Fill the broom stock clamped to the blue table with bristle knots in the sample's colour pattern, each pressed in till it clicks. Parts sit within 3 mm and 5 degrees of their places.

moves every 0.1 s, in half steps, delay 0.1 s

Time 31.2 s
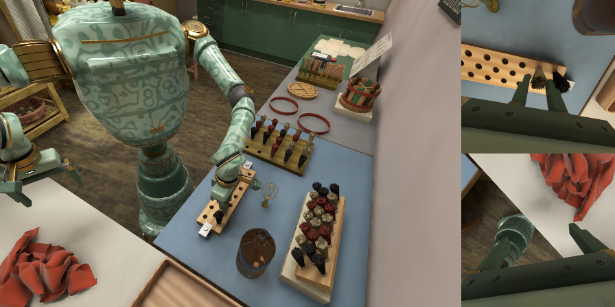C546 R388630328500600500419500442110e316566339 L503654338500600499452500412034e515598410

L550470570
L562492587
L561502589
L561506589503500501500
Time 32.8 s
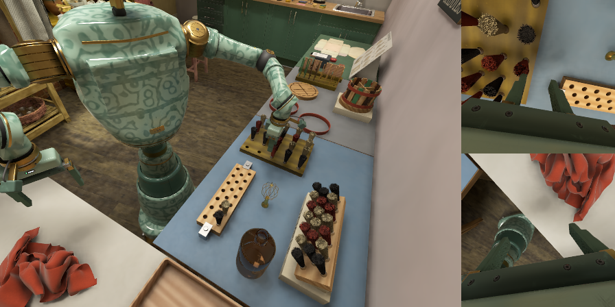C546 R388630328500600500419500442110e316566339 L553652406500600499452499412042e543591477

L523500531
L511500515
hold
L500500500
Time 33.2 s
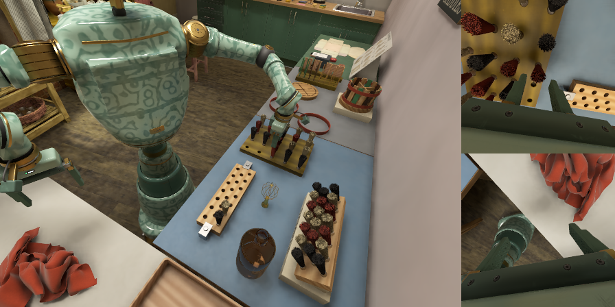C546 R388630328500600500419500442110e316566339 L557652411500600500452500412042e543588483

hold
L500502500
L498518501
L497536502
L497538502
L499530503
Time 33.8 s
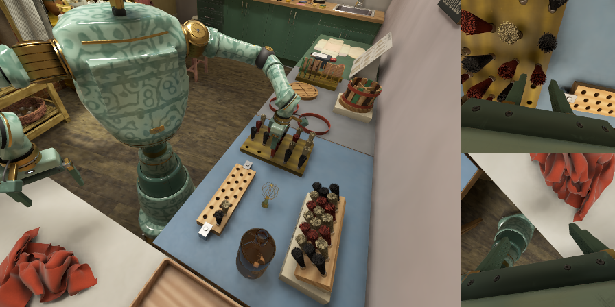C546 R388630328500600500419500441110e316566339 L557656411500600500452500412042e542590483

L501516502
hold
hold
L500498500500500500460
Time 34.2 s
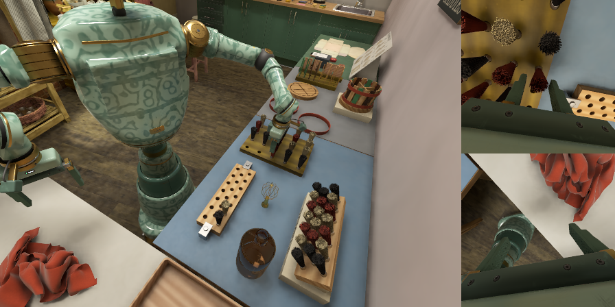C546 R388630328500600500419500442110e316566339 L557660412500600500452500412042e542591482

L500498500500500500460
L498500501500500500467
L498500501
hold
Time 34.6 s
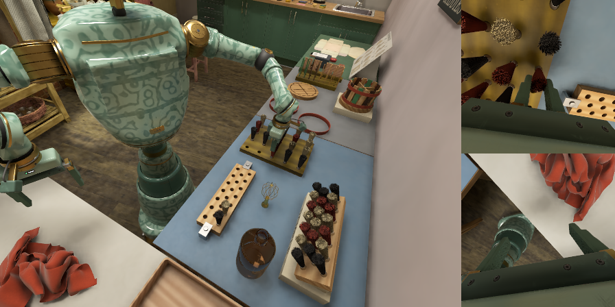C546 R388630328500600500419500442110e316566339 L557660412500600500452500412024e542591482

hold
L500472500
L497440499
L495414496
L488402486
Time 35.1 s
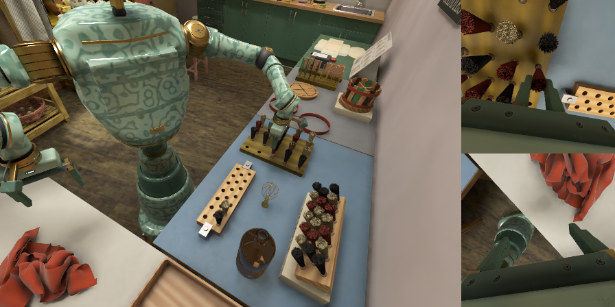C546 R388630328500600500419500442110e316566339 L556654411500600500452500412024e542589483

L472408468
L455424445
L442454427
L436480417
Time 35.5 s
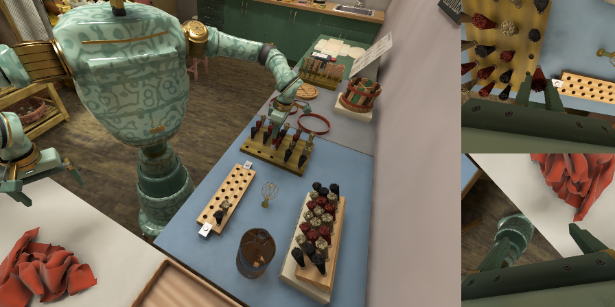C546 R388630328500600500419500442110e316566339 L551635405500600500452500412024e544584478

L431496413
L431498413
L431500413
L431500413e480512405
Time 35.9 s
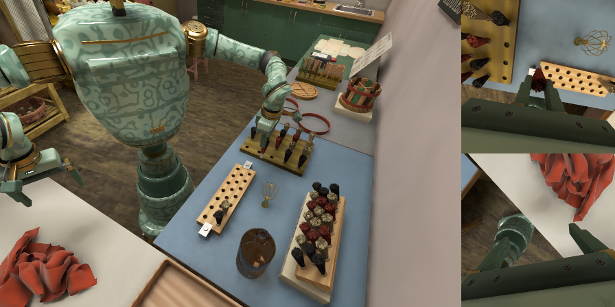C546 R388630328500600500419500442110e317566339 L537633386500600500452500412024e545586459

L431500413e474512407
L431498413e468504405
L431498413e462500406
L432504415e455502410
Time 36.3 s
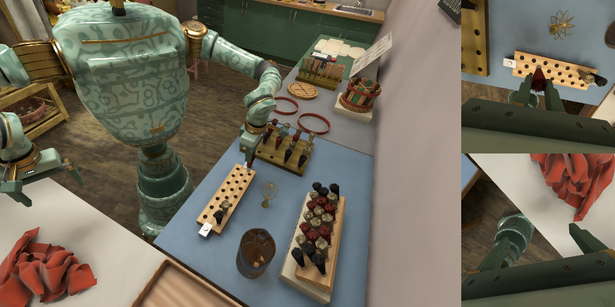C546 R388630328500600500419500442110e317566339 L521633368500600500452500412024e539587438

L442524420e450516422
L453550430
L473568453
L492574474
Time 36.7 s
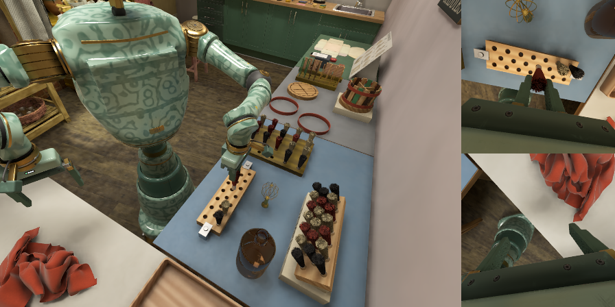C546 R388630328500600500419500442110e317566339 L508638351500600501452501412024e529590421

L501560490
L502542496
L503522498
hold
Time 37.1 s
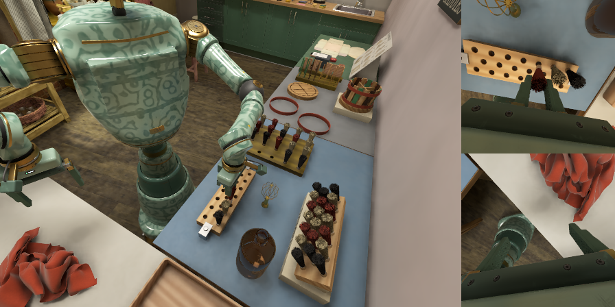C546 R388630328500600500419500441110e316566339 L507651347500600500452500412024e524597418

L501500502
hold
L501500502
L501508502
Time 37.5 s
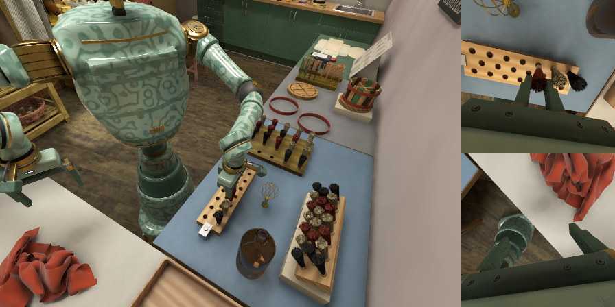C546 R388630328500600500419500442110e316566339 L507652347500600500452500412024e524598418

L501516502
L501518502
L500516500
L500524500
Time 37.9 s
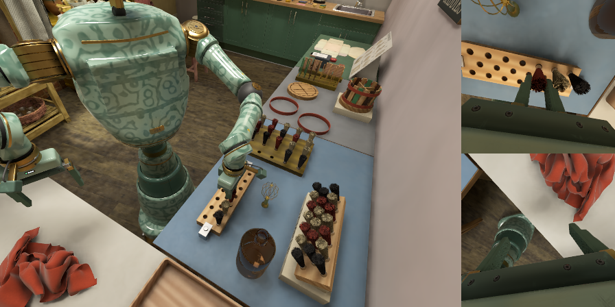C546 R388630328500600500419500442110e316566339 L507655347500600500452500412024e523599419

L500532500
L501530502
L501524502
L501528502
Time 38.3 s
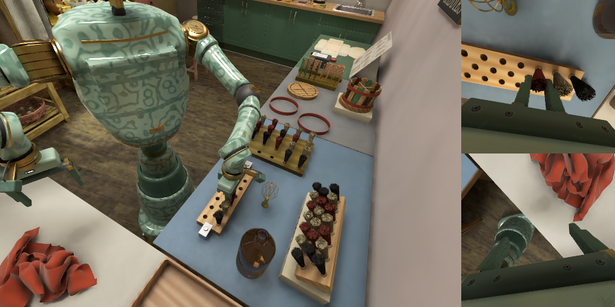C546 R388630329500600499419500441110e316566339 L507659347500600500452500412024e522601418

L501526502
L501514502500500500500
L501500502
L501498502
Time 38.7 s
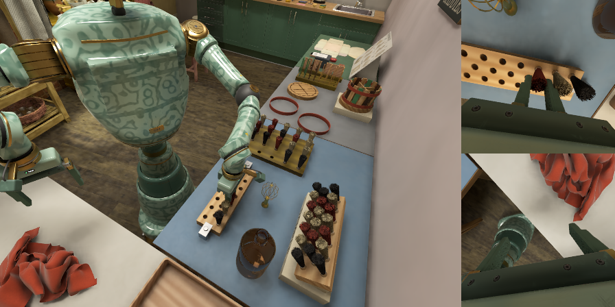C546 R388630329500600500419500442110e316566339 L507659347500600500452500412024e522601418

hold
hold
hold
L501496502
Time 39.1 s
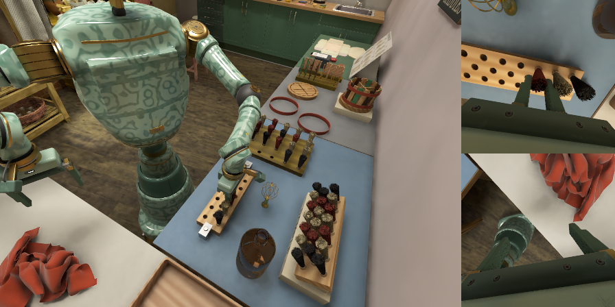C546 R388630328500600500419500442110e316566339 L507659347500600500452500412024e522601419

L501494502
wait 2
L501494502500500500510
L501494502500500500506
hold
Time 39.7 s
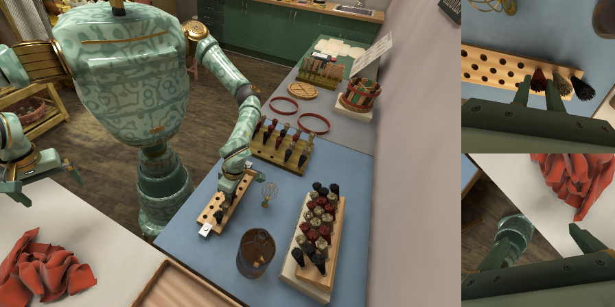C546 R388630328500600500419500442110e316566339 L508658347500600500452500412032e522601419

hold
L502482503
L506452510
L527444531500500500512
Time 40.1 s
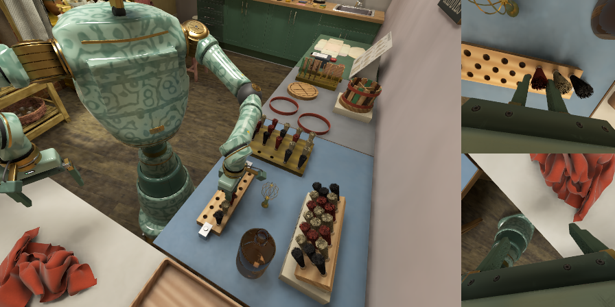C546 R388630328500600500419500442110e316566339 L508655347500600500452500412031e523600419

L556458560
L573484578e550498575
L579500581e544506583
L578506582
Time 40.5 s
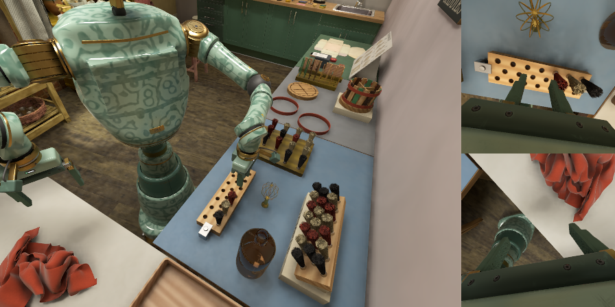C546 R388630328500600500419500441110e316566339 L520648360500600499452499412042e532596429

L578506582
L578504582
L579504581
L578504579
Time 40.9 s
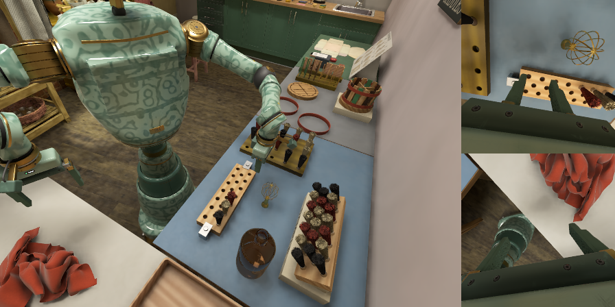C546 R388630328500600500419500442110e316566339 L537650377500600499452499412042e540596448

L578506579
L578504579
L578504579
L578504579
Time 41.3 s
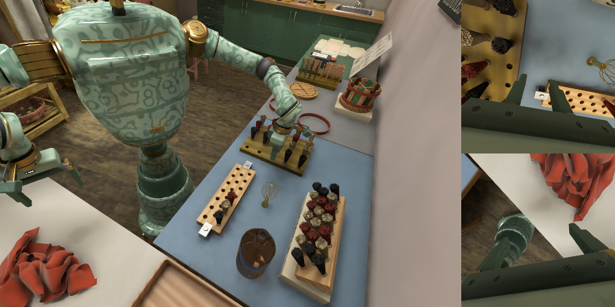C546 R388630328500600500419500442110e316566339 L554651394500600499452499412042e543594464

L578504579
L574502575
L564502567
L551502552
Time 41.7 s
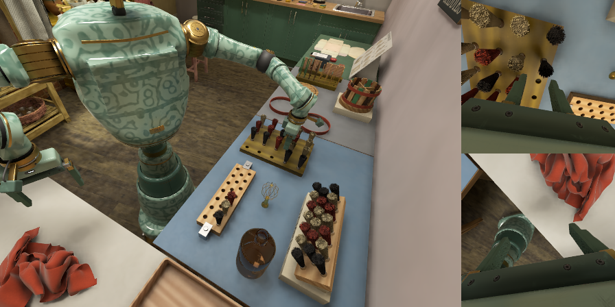C546 R388630328500600500419500442110e316566339 L571652410500600500452499412042e543590476

L537502536
L522500522
hold
L501500502
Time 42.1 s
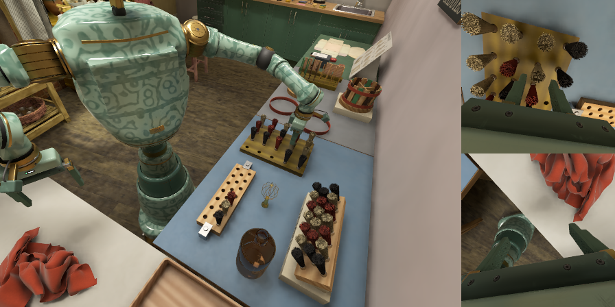C546 R388630328500600500419500442110e316566339 L578652417500600500452500412042e543589481

hold
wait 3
L497498499
hold
hold
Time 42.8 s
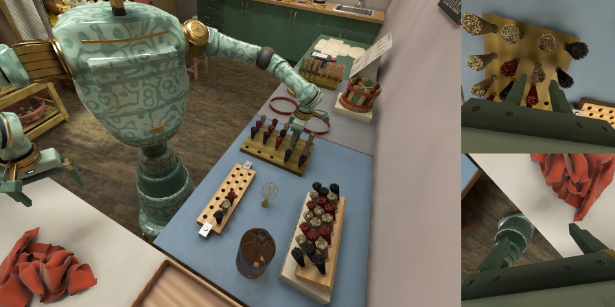C546 R388630328500600500419500442110e316566339 L578652417500600500452500412042e543589481

hold
L498518501
L499536503
L499538503
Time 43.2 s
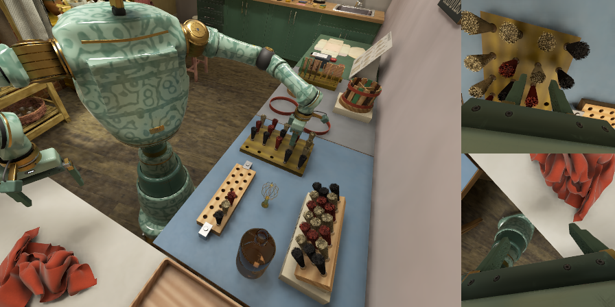C546 R388630328500600500419500441110e316566339 L577655417500600500452500412042e543589480

L500530500
L500516500
hold
hold
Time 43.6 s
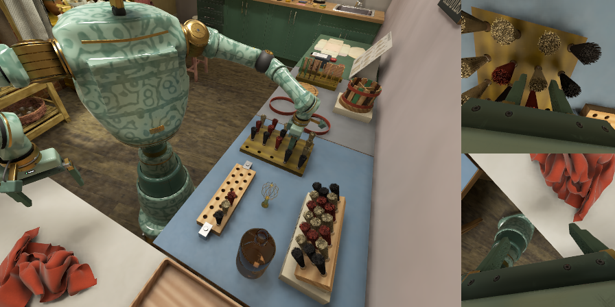C546 R388630328500600500419500442110e316566339 L577660417500600500452500412042e542592480

L500498500500500500460
L500500500500500500460
L500500500500500500467
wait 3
L498474501
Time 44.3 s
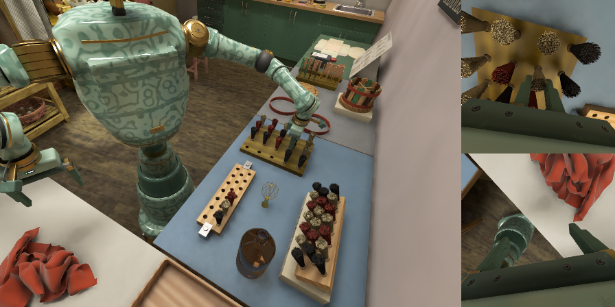C546 R388630328500600500419500442110e316566339 L577660417500600500452500412024e542592480

L498444501
L494416497
L485404490
L470408476
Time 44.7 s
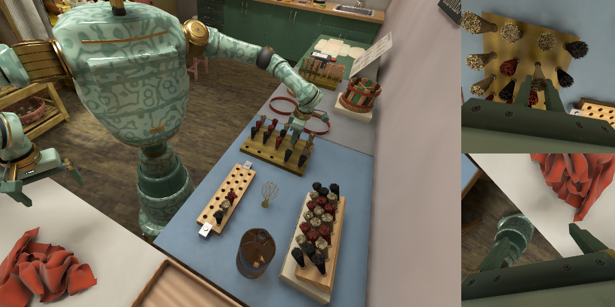C546 R388630328500600500419500442110e316566339 L577650417500600500452500412024e543588481

L451424459
L435452443
L424478433
L419494429
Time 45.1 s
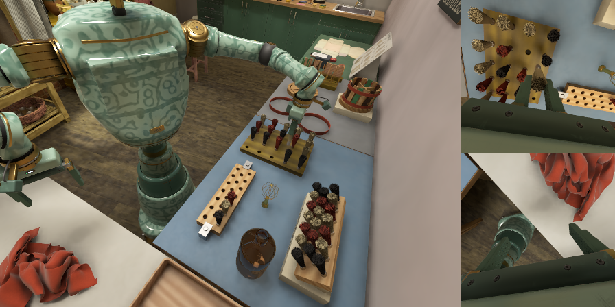C546 R388630328500600500419500442110e317566339 L568634408500600500452500412024e544584478

L419498429
L419500429
L418500427e497514430
L421498428e493514428
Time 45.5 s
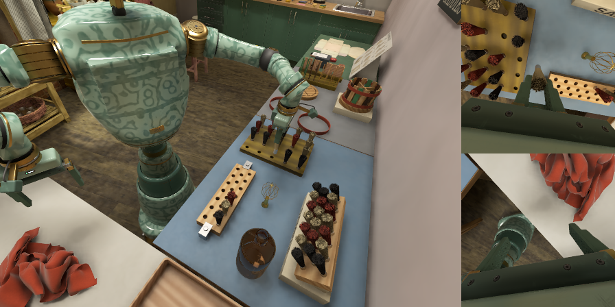C546 R388630328500600500419500441110e317566339 L550633393500600500452500412024e545585466

L421500428
L421498428
L419500429
L419500429
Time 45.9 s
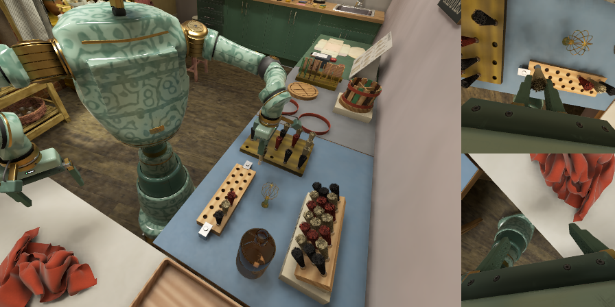C546 R388630328500600500419500442110e316566339 L533633377500600500452500412024e543587449

L422504430
L432526435e463522429
L446550443e460540442
L469568462e466548464
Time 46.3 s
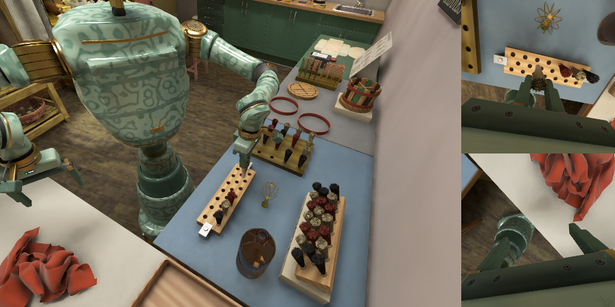C546 R388630328500600500419500442110e317566339 L517635362500600500452500412024e536589432

L490570478
L501556490
L502538496
L502520499
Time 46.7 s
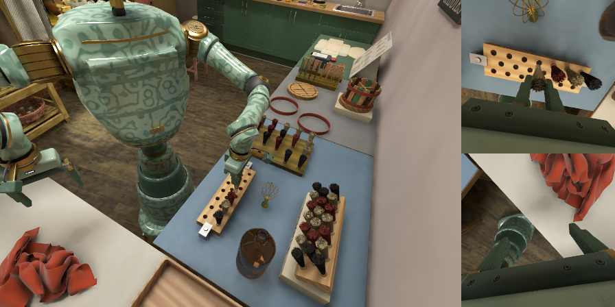C546 R388630328500600500419500441110e316566339 L512649356499600500452500412024e531597427

hold
L501500502
hold
hold
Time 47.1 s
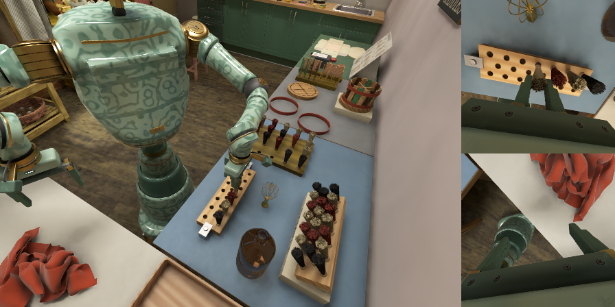C546 R388630328500600500419500442110e316566339 L512651356500600500452500412024e530599427

hold
L502508499
L502516499
L502518499
L500516500
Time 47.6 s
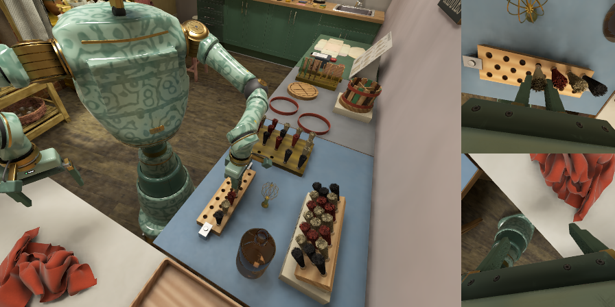C546 R388630328500600500419500442110e316566339 L513653356500600500452500412024e529600427

L497524499
L498534501
L500530500
L501526502
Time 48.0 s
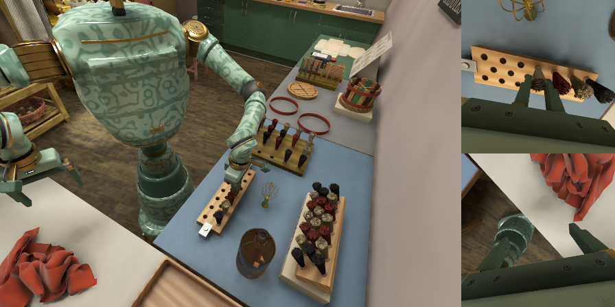C546 R388630328500600500419500441110e316566339 L513658356500600500452500412024e528602427

hold
L500526500502500499500
L500514500
L500500500
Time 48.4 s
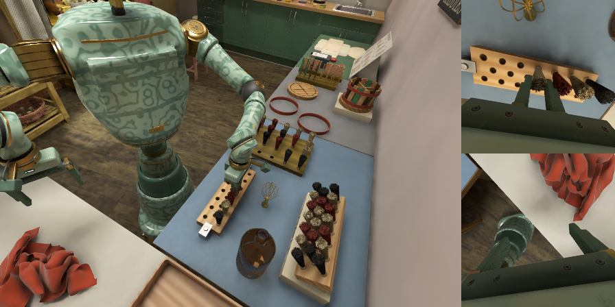C546 R387630329500600499419500441110e317566339 L513658356500600499452499412024e528602428

L500498500
hold
hold
hold
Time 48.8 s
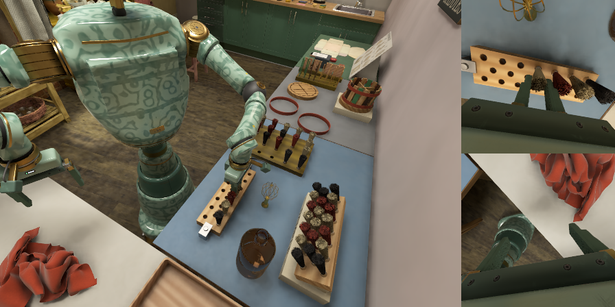C546 R388630328500600500419500442110e316566339 L513658356500600499452499412024e528602428

L500496500
L500494500
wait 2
L500494500502500499510
L500494500502500499506
hold
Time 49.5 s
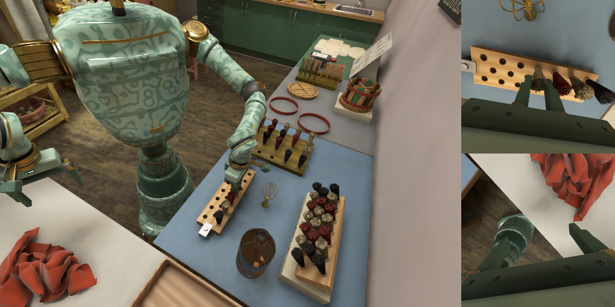C546 R388630328500600500419500442110e316566339 L513658356500600499452499412027e528602428

hold
L501482506
L507452512
L523446535500500500512
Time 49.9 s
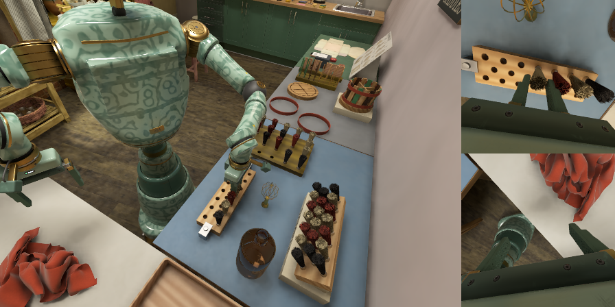C546 R388630328500600500419500442110e316566339 L513656356500600500452500412030e529601428

L545466566
L559490586e540498585
L565502592501500502500e534504594
L564506590
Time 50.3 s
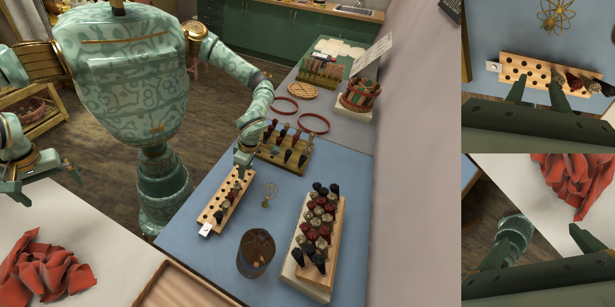C546 R388630328500600500419500441110e316566339 L521648368500600499452500412042e537597439

L564506590
L564506590
L566506589
L566506589
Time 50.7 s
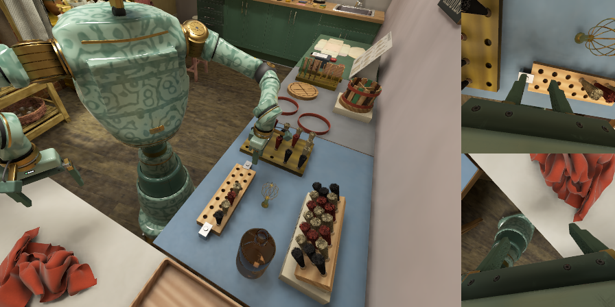C546 R388630328500600500419500442110e316566339 L535650387500600499452499412042e542596460

L564504590
L564504590
L566504589
L562504582
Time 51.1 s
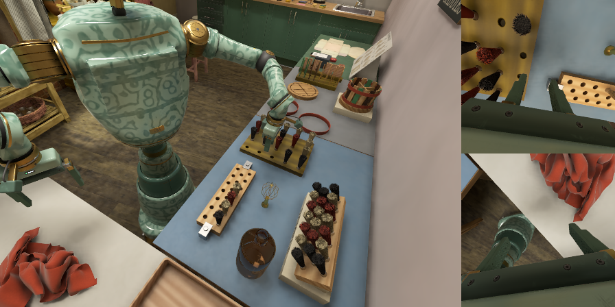C546 R388630328500600500419500442110e316566339 L550651406500600499452500412042e543591479

L554504573
L540504558
L529502541
L519500524
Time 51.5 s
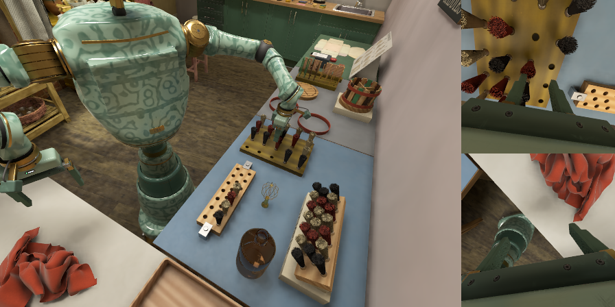C546 R388630328500600500419500442110e316566339 L561652421500600500452500412042e541585491

hold
hold
hold
L499518503
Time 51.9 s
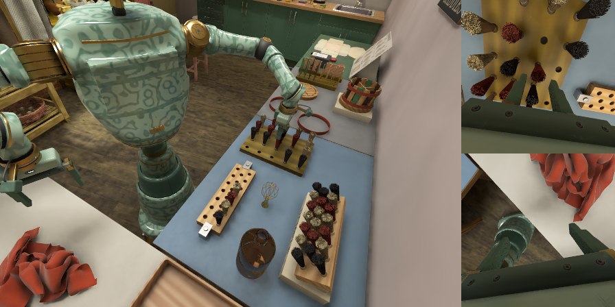C546 R388630328500600500419500442110e316566339 L564652424500600500452500412042e541584493

L500536504
L502540503
L500530500
L500516500
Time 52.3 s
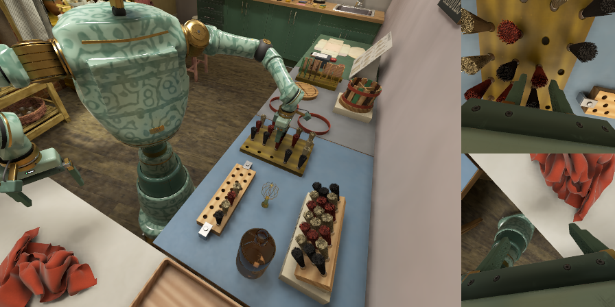C546 R388630328500600500419500441110e316566339 L564658425500600500452500412042e540586492

L500504500
hold
L498498501500500500460
L498498501500500500460
